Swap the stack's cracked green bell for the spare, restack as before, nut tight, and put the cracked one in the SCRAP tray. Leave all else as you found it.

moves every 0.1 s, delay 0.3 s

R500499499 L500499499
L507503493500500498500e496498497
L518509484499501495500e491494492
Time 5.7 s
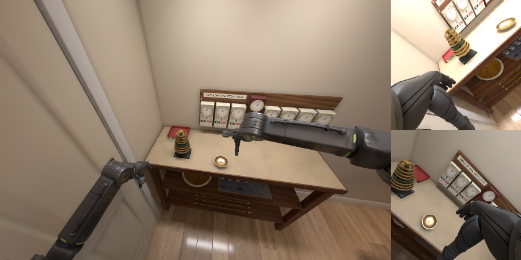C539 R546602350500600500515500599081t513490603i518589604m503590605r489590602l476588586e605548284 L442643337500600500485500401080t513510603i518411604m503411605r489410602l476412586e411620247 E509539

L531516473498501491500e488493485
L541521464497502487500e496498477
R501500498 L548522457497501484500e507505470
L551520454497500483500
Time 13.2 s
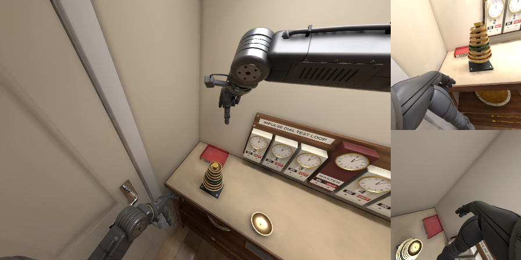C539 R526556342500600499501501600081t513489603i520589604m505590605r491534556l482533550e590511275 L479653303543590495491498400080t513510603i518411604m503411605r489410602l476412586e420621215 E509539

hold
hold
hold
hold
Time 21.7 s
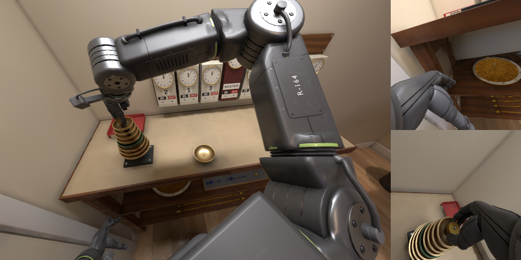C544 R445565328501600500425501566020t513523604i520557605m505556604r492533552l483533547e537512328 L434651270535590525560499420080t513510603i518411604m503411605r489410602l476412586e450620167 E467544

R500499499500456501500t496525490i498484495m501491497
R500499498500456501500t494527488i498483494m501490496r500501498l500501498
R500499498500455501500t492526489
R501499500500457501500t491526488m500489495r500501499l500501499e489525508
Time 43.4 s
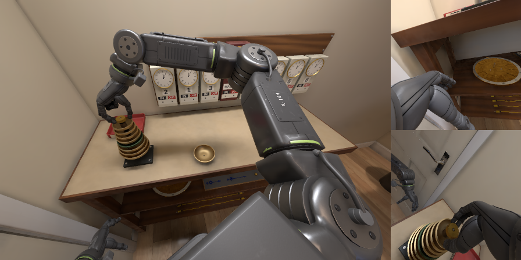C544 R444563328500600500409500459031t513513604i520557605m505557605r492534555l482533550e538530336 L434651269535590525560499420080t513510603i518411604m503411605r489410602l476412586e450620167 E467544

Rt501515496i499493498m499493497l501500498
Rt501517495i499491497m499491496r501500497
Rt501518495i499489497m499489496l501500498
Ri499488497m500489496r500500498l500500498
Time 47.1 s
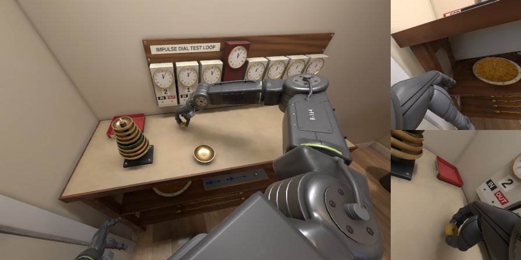C544 R487607370500600500415500552020t513520604i520553605m505553605r491535547l482536543e576546333 L434651269535590525560499420080t513510603i518411604m503411605r489410602l476412586e450620167 E467544

hold
Rt501517495i498490496m500492497r500501500
R500500499500499500500t500508499i499496499m500496499
Rt500499500i500501500m500501500r500499500
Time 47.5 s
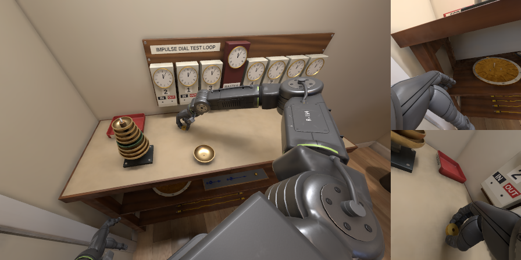C544 R487612370500600500415500552020t513520604i520553605m505553605r491535547l482536543e575548333 L434651270535590525560499420080t513510603i518411604m503411605r489410602l476412586e450620167 E467544

Ri500501500r500499500
Rt500499500i500502500m500502500
R501497499t500498500i500502500m500502500
R500482499t500496500i500504500m500504500
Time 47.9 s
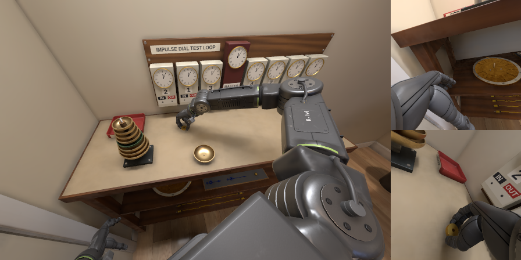C544 R487612370500600500414500552022t512519604i520553605m505553605r491536547l482536543e575548333 L434651270535590525560499420080t513510603i518411604m503411605r489410602l476412586e450620167 E467544

R499465498t500491500i500512500m500511500r500500501l500498502e504487497
R494448493t500488500i500516500m500515500r500499505l501497503e502481497
R487439486499499500500t500485500i500518500m500518500r500499504l500499503e498477498
R478437478498496500500t500484500i500517500m500517500l500500502
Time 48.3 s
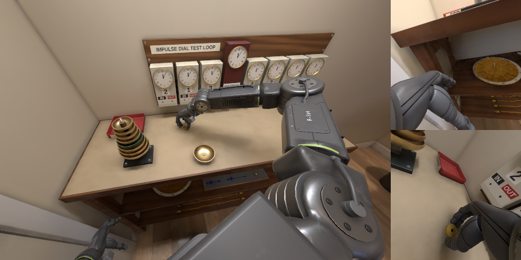C544 R488609370500600500414500552029t512516604i520558605m505557605r491535547l482536543e575548333 L434651269535590525560499420080t513510603i518411604m503411605r489410602l476412586e450620167 E467544

R472438472498494500500t500490500m500512500r500500504l500500501
R467440468497493501500l500500501
R466440466497493501500i499501500r500500503l500500501
R465441465497493501500r500500502l500500501e474472502
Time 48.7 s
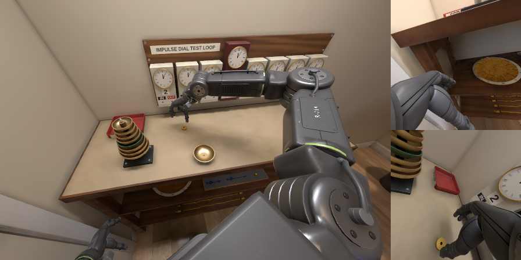C544 R483591366499600499413500550069t512498605i521580606m505579606r492534551l481534546e575541332 L434651270535590525560499420080t513510603i518411604m503411605r489410602l476412586e450620167 E467544

R465441465497493501500l501500501e471470501
R464442464497493501500l501500501e469471500
R463445463497493501500l500500501e468471498
R460454460497492501500l500500501
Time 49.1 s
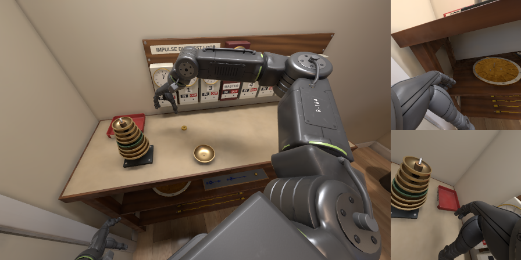C544 R472572356499600496410501543075t512495604i520583606m505583605r492534555l481533547e568534333 L434651270535590525560499420080t513510603i518411604m503411605r489410602l476412586e450620167 E467544

R457464456497492501500l500500501
R454479454497493502500
R455494454498493502500l500500501e459487498
R463514463e468496500
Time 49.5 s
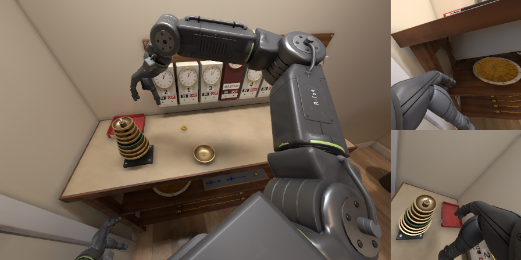C544 R460555344498600493407501536075t512495604i520583606m505583605r492534556l482533549e558524333 L434651270535590525560499420080t513510603i518411604m503411605r489410602l476412586e450620167 E467544

R475532473499496501500e478503502
R487543485
R495544493
R499532497
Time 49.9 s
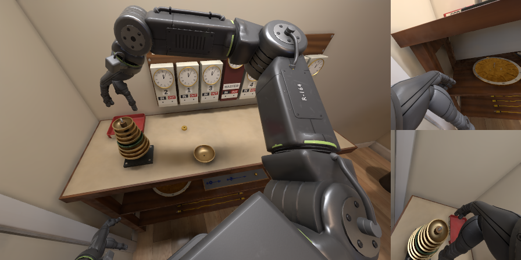C544 R447555331498600491404501529075t512495604i520583606m505583605r492534556l482533549e546520333 L434651270535590525560499420080t513510603i518411604m503411605r489410602l476412586e450620167 E467544

hold
hold
hold
hold
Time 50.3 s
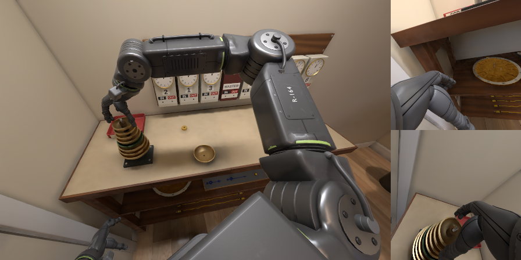C544 R444567328498599490404501528075t512495604i520583606m505583605r492534556l482533550e542523334 L434651269535590525560499420080t513510603i518411604m503411605r489410602l476412586e450620167 E467544

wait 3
R501500500
hold
hold
R501499499t500505500i500496500m500495500
R501499499
Rt500505500
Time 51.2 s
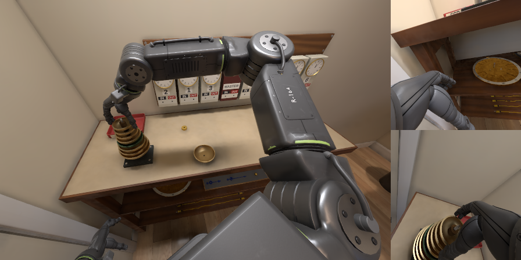C544 R444568328498599490404500528075t512495604i520583606m505583605r492534556l482533550e543524334 L434651270535590525560499420080t513510603i518411604m503411605r489410602l476412586e450620167 E467544

Rt500504500i500497500m500495500
Rt500505500i500497500m500495500
Ri500497500m500495500
Rt500504500i500497500m500495500
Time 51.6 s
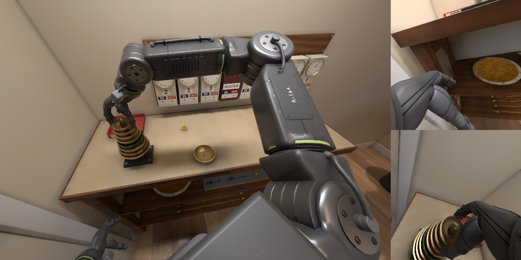C544 R444568328498599490404500528065t512501605i520578606m505578605r492534556l482533550e543524334 L434651270535590525560499420080t513510603i518411604m503411605r489410602l476412586e450620167 E467544

Rt500499500i500497500m500495500
Rt500499500i500497500m500500499
Ri500497500m500501500
Ri500497500m500501500
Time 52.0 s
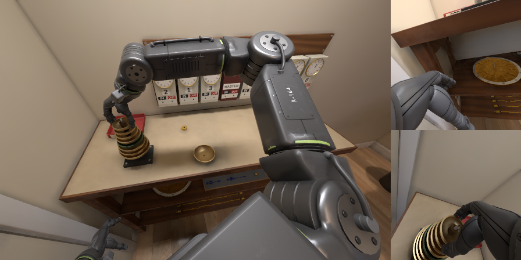C544 R444568328498599490404500528056t512504605i519575606m505572606r492534556l482533550e543524334 L434651270535590525560499420080t513510603i518411604m503411605r489410602l476412586e450620167 E467544

Ri500497500
Rt500504500i501500500m500498500
Rt501511500i500498500m500495499r500500498l501500499
Rt501517500i500494500m500492499l501500498
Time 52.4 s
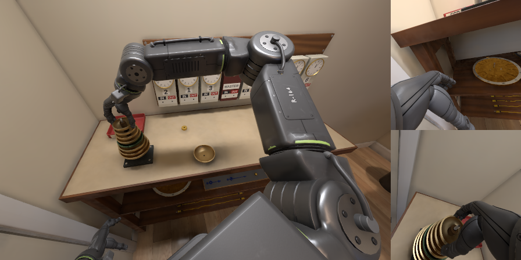C544 R444568328498599490404500528057t512503604i520572606m505573605r492534556l482533550e543524334 L434651270535590525560499420080t513510603i518411604m503411605r489410602l476412586e450620167 E467544

Rt501516499i499492499r500500497
Rt501517498i499490499m500490498l500500498
Rr500500498l500500498
Rt500516499r500500498
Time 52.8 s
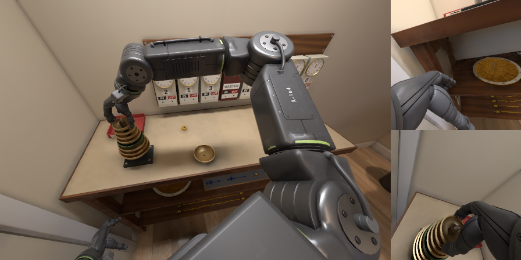C544 R444568328498599490404500528053t513506605i520572606m505571605r492534554l482533548e543524334 L434651270535590525560499420080t513510603i518411604m503411605r489410602l476412586e450620167 E467544

Rr500500498l501501498
hold
Rm500491499r500500498l500500498
hold
R501493499
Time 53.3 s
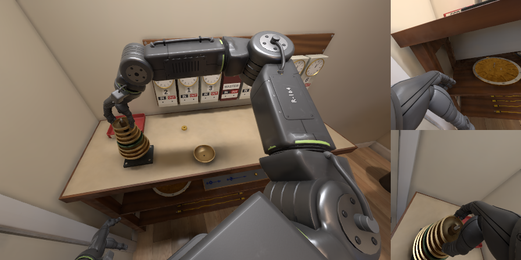C544 R444568328498599490404500528052t512506604i520571605m505571605r492533551l482534545e543524334 L434651269535590525560499420080t513510603i518411604m503411605r489410602l476412586e450620167 E467544

R501482499t501517499r500501498l500501499
R501468499
R501455499
R500452499e497483492
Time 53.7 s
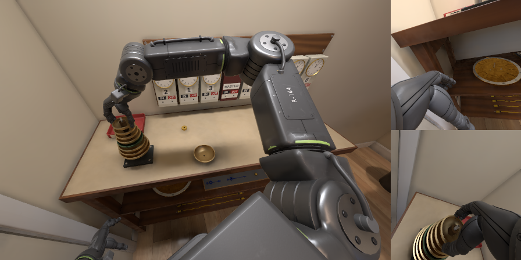C544 R444567328498599490404500528052t512506604i520571605m505571605r492533549l482534544e543524334 L434651269535590525560499420080t513510603i518411604m503411605r489410602l476412586e450620167 E467544

R500459499e497485493
R501470501e498489494
R504480505r500501499
R510488517500501500500
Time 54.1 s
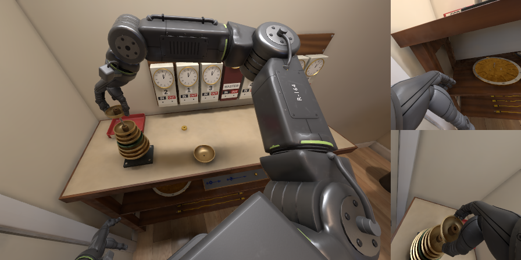C544 R444554328497599490404500528052t512506604i520571605m505571605r492534548l482535543e543520333 L434651269535590525560499420080t513510603i518411604m503411605r489410602l476412586e450620167 E467544

R519497534500503500500
R524512545500504500500
R526530547500505500500e523522509
R524546543500505500500e522524509
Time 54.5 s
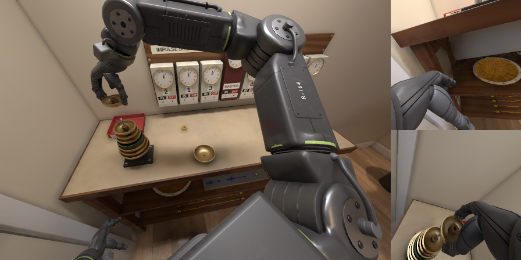C544 R446548332498599490404500528052t512506604i520571605m505571605r492535547l482535543e543518331 L434651270535590525560499420080t513510603i518411604m503411605r489410602l476412586e450620167 E467544

R521557537500505500500
R518563533500505500500
R517565530501505500500
R517565529501504500500
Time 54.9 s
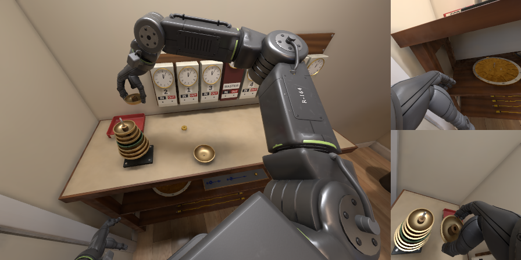C544 R453558346497599490406501533052t512506604i520571605m505571605r492535547l482535543e549524334 L434651269535590525560499420080t513510603i518411604m503411605r489410602l476412586e450620167 E467544

R517566529501504500500e509529506
R516565528500504500500e506527505
R514564525500504500500e504526504
R511560519e500526504
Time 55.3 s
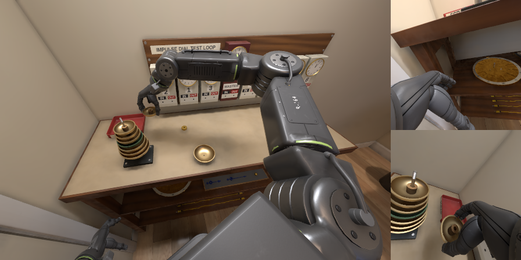C544 R458579356496599490407500538052t512506604i520571605m505571605r492535547l482535543e554534337 L434651269535590525560499420080t513510603i518411604m503411605r489410602l476412586e450620167 E467544

R508556512501502500500e499523503
R505547506
R502535502
R501522500
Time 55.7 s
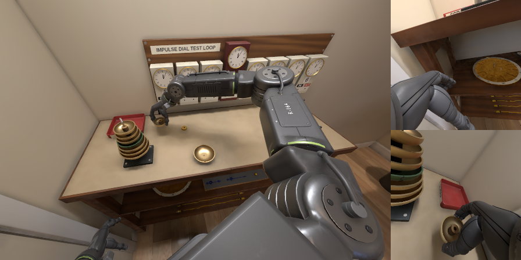C544 R462599364496599490409501541052t512506604i520571605m505571605r492535547l482535543e556543338 L434651269535590525560499420080t513510603i518411604m503411605r489410602l476412586e450620167 E467544

Rt502516499r499501500
hold
hold
hold
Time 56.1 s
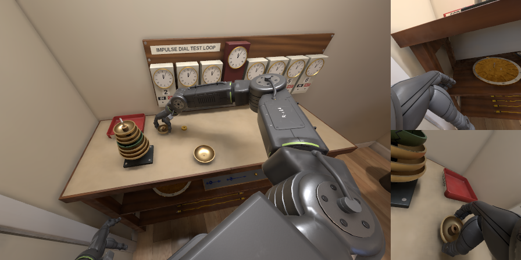C544 R463611366496599490409500542052t512506604i520571605m505571605r492535547l482535543e555548339 L434651269535590525560499420080t513510603i518411604m503411605r489410602l476412586e450620167 E467544

Rt500508500i499496500m500495499
R500499499500499500500t499500500i500500501m500500501
Rt500499500i500501500m500501500
Rt500499500i500501500m500502500
Rt500499500i500502499m500502499
R500497499t500498500i500503500m500503500
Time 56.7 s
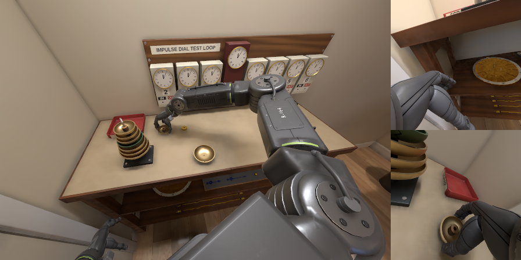C544 R463611366496599491409500542054t513505604i520571606m505571605r491536547l482535543e555549339 L434651269535590525560499420080t513510603i518411604m503411605r489410602l476412586e450620167 E467544

R500483499t500492500i500508500m500508500r500498502l500500501
R500466498500501500500t500488499i500512500m500512500r501497503l501498503
R498450495t500492500i500509500r500499505l500498504
R496440490499500500500r500500504l500499502e503473496
